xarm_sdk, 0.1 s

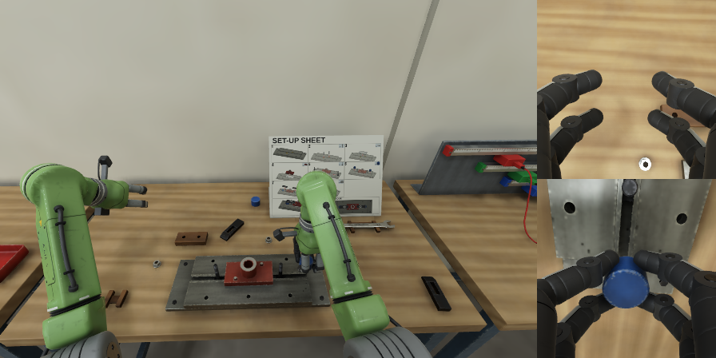R 520 -112 82, 0 -1 -100, 99 12 0, 10, tips 19 -13 144, 18 14 145, -18 12 144, -18 -13 145. L 651 372 207, 71 0 -71, 0 -100 0, 39, tips 18 28 146, 18 -28 146, -18 -28 146, -18 28 146. Base. Camera 122 -1 647, 81 -2 -58, -2 -100 0
right.set_servo_cartesian([520.1, -112.3, 82.4, 179.8, 0.4, 97.2])
right.set_gripper_position(70)
right.move_thumb(19.3, -12.8, 144.4)
right.move_index(18.4, 13.6, 144.9)
right.move_middle(-18.4, 11.8, 144.3)
right.move_ring(-18.4, -12.9, 144.7)
left.set_servo_cartesian([651.4, 372.3, 206.8, 179.7, -45.1, 0.0])
left.set_gripper_position(266)
left.move_thumb(18.5, 27.7, 146.5)
left.move_index(18.4, -27.8, 146.2)
left.move_middle(-18.4, -28.3, 146.2)
left.move_ring(-18.4, 27.5, 146.4)
base.move(0.0, 0.0, 0.0)

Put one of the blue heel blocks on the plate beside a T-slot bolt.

right.set_servo_cartesian([515.6, -91.0, 71.8, 179.8, 0.0, 98.7])
right.set_gripper_position(0)
right.move_thumb(17.5, 8.7, 132.7)
right.move_index(19.4, -19.2, 124.1)
right.move_middle(-17.4, -16.2, 127.3)
right.move_ring(-17.4, 18.1, 125.7)
left.set_servo_cartesian([651.2, 372.6, 206.8, 179.7, -45.1, 0.0])
left.move_thumb(18.5, 27.7, 146.4)
left.move_middle(-18.4, -28.4, 146.1)
left.move_ring(-18.4, 27.6, 146.3)
base.move(-0.1, 0.0, 0.0)
